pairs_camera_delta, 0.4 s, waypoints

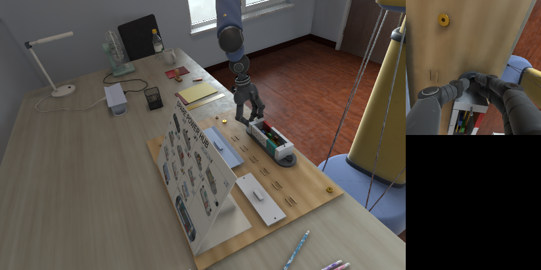R 212 -63 1039, 28 78 55, 80 -51 32, 14, tips 0 -19 176, 15 12 176, -15 23 178. Camera 707, -13 -75 -65

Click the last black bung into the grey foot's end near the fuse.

position x=+0 y=+2 z=+2 rotation rx=+4.0 ry=-1.8 rz=+1.1 grip=-13 thumb thumb_x=+0 thumb_y=+9 thumb_z=-3 index index_x=+0 index_y=+0 index_z=-1 middle middle_x=+0 middle_y=-12 middle_z=-4
